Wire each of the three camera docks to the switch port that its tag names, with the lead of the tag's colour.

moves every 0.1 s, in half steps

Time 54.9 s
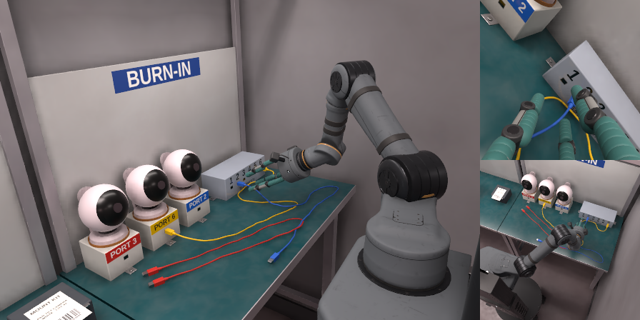C521 R508629528423550539454414521044e570537477

R517500415498462499500
R514502420498460499500
R514502425500458500500
R514502429500458500500
R514502429498460499500
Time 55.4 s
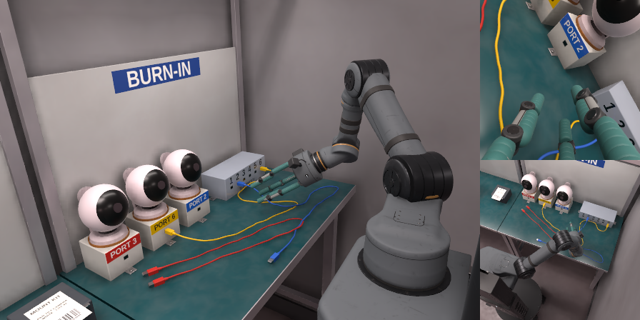C521 R512628508414551510450414504044e579537477

R513502431498460499500
R513502431498460499500
R514502429498460499500
R514502429500460500500
R514502429500460500500
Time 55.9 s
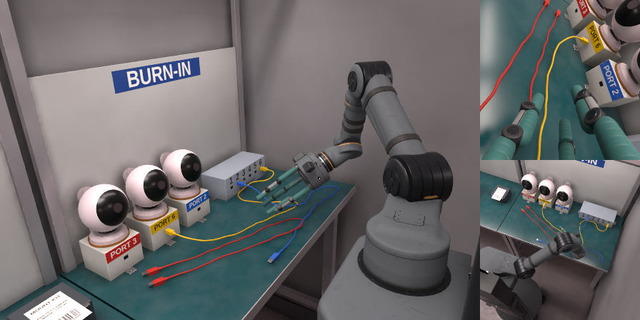C521 R515629489416551479451414486044e582538478

R514502429498460499500
R515500432498460499500
R515502432499460502500
R516506430499460502500
R516512430498460499500
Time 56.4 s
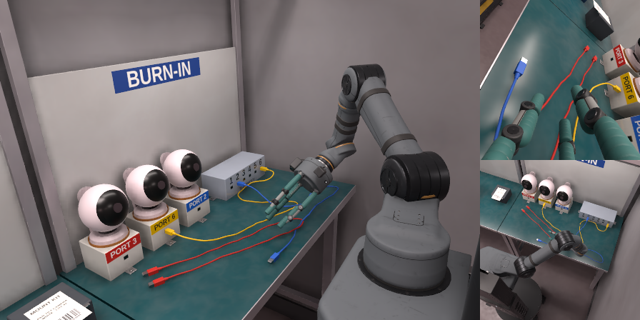C521 R520630470429550450460413470044e578540480

R516518430499460497500
R515524436500464500500e474520503
R514524444500468500500
R511520459500476500500
R507514472500484500500
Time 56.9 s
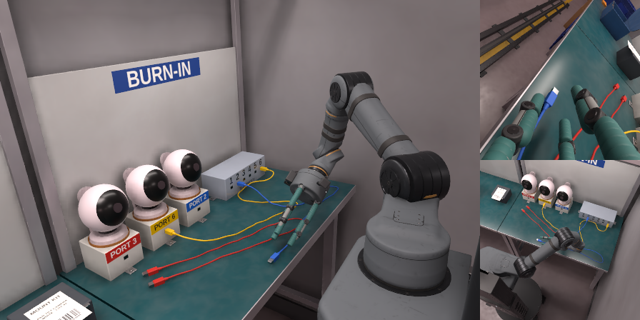C521 R523635456446550432470413460044e571544481

R503508484500492500500
hold
R501502498
hold
R500500500498500499487
